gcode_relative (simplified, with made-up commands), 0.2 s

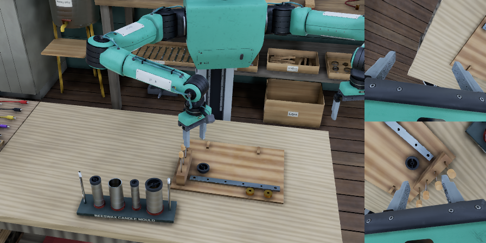R 596 -174 958, 0 0 -100, 58 -81 0, 61. L 622 356 1048, 0 0 -100, 0 -100 0, 110. Camera 1808 -307 1923, -81 6 -59, 8 100 -1

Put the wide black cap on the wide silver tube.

T1 G91 G1 X-13.9 Y19.3 Z-21.6 A-0.1 B-0.1 C-6.9 S61.0
